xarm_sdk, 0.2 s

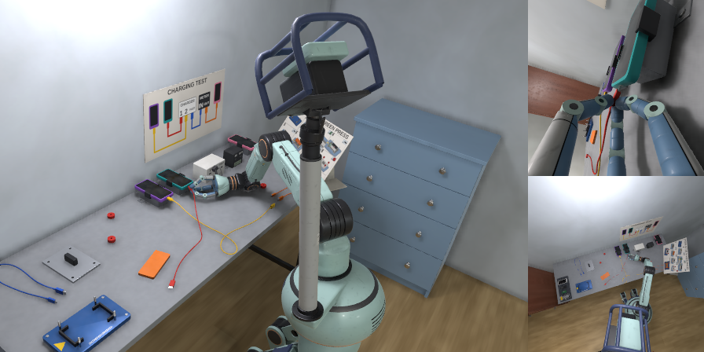R 600 -106 43, 58 81 -7, -16 2 -99, 2, tips 0 -12 146, 6 5 144, -5 5 145. Base. Camera -420 1078 1072, 43 -74 -51, -82 -56 11
arm.set_servo_cartesian([599.7, -105.8, 42.9, -94.3, 8.2, -36.0])
arm.set_gripper_position(13)
arm.move_thumb(0.0, -12.3, 146.0)
arm.move_index(5.9, 4.5, 144.1)
arm.move_middle(-5.5, 5.4, 145.2)
base.move(0.0, 0.0, 0.0)

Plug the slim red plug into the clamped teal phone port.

arm.set_servo_cartesian([599.8, -103.6, 42.3, -94.3, 8.1, -36.0])
arm.set_gripper_position(30)
arm.move_thumb(0.0, 4.4, 137.0)
arm.move_index(-11.2, -6.4, 131.2)
arm.move_middle(12.6, -7.1, 131.3)
base.move(0.1, 0.0, 0.0)
